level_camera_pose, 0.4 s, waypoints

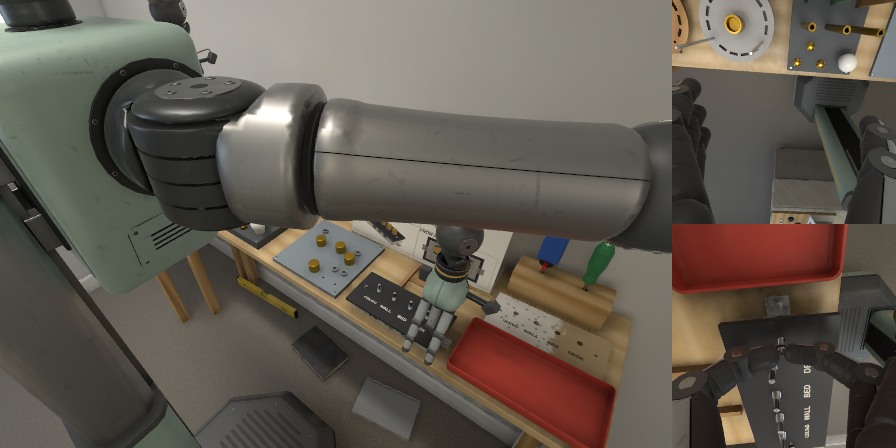R 178 614 438, -3 100 -5, -64 -6 -77, 3, tips 0 -13 129, 23 90 138, 0 8 131, -23 95 136. L -386 304 914, 0 100 0, 77 0 -64, 126, tips 0 76 145, 23 -74 147, 0 -74 147, -23 -74 147. Base. Camera 654, -4 61 79, 100 6 0
R544653359497600495436494423003t500500500i500500500m500500500r500500500 L404576478500600500577500436126t500500500i500500500m500500500r500500500 B500500500

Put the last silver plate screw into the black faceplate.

R544655359497600495436494423000t500503499m500497498r500501499 L403576478
